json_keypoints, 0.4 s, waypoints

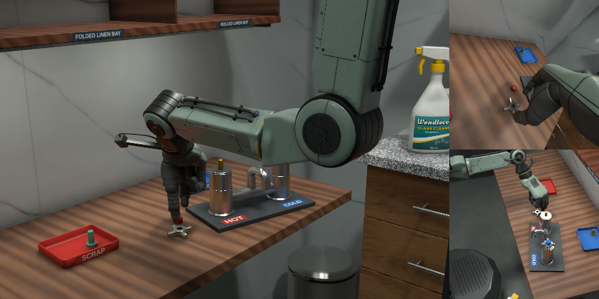R 502 -173 67, 0 0 -100, 32 -95 0, 31, tips 19 20 149, 19 90 150, 8 52 89, -13 48 80. Camera -122 720 517, 48 -83 -29, -87 -49 -1
{"arm": {"points": [501.7, -173.3, 187.2, 493.6, -148.9, 67.2, 509.8, -197.6, 67.2], "thumb": [19.5, 20.5, 148.9], "index": [19.4, 89.5, 150.0], "middle": [7.8, 52.2, 89.4], "ring": [-13.2, 48.1, 79.5]}}

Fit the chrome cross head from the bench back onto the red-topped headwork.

{"arm": {"points": [502.8, -170.4, 178.1, 496.4, -151.2, 58.1, 509.2, -189.9, 58.1], "thumb": [19.4, 27.7, 148.4], "index": [19.6, 84.1, 149.6], "middle": [7.4, 52.2, 90.0], "ring": [-13.1, 48.1, 79.6]}}
